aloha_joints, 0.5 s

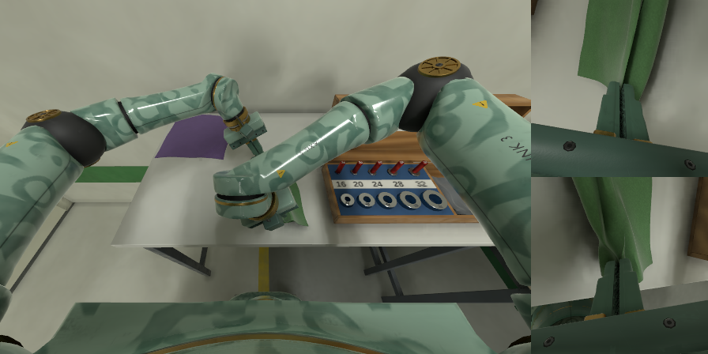R joints 101 1 -108 118 -139 121 59, 331 -37 65, 23 -35 -91, 25 -88 40, 3. L joints 87 21 -88 76 -102 82 -140, 531 16 65, -11 -43 -89, -24 88 -40, 3. Torso joints 313. Base. Head 0 54. Camera 149 0 479, 58 0 -81, 0 -100 0
[1.521, 0.367, -1.529, 1.332, -1.780, 1.430, -2.443, 0.03, 1.770, 0.025, -1.879, 2.066, -2.432, 2.107, 1.022, 0.03, 0.313, 0.000, 0.000, 0.000, 0.001, 0.949]

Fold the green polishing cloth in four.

[1.465, 0.482, -1.504, 1.429, -1.766, 1.366, -2.468, 0.04, 1.747, -0.112, -1.910, 1.955, -2.431, 2.128, 1.031, 0.03, 0.313, 0.000, 0.000, 0.000, 0.002, 0.949]
